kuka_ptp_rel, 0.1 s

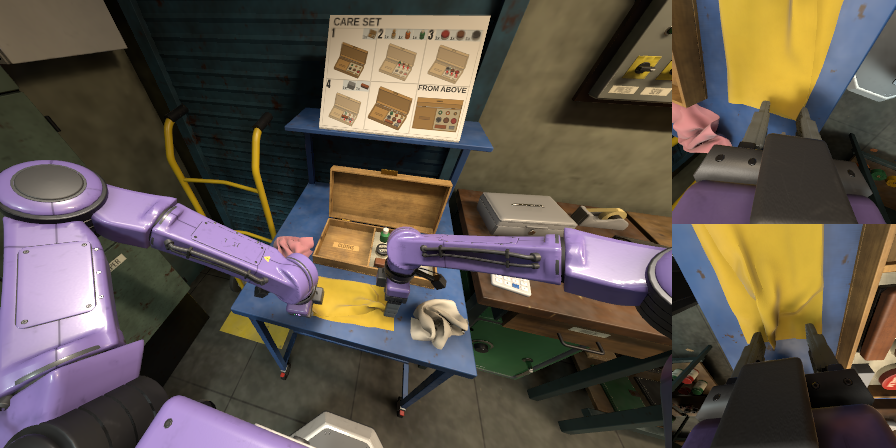R joints 114 17 56 101 -46 -74 -6, 449 -36 848, -5 0 -100, 99 11 -5, 59. L joints 128 45 40 138 -85 -67 24, 386 169 845, 25 2 -97, -96 -10 -26, 40. Torso joints 692. Base. Camera 129 23 1412, 69 20 -69, 27 -96 0

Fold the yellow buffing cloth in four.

R: PTP_REL {A1 0.30, A2 0.10, A3 0.06, A4 0.29, A5 0.20, A6 -0.11, A7 0.13}
L: PTP_REL {A1 0.45, A2 0.15, A3 0.08, A4 0.11, A5 0.58, A6 -0.18, A7 -0.25}
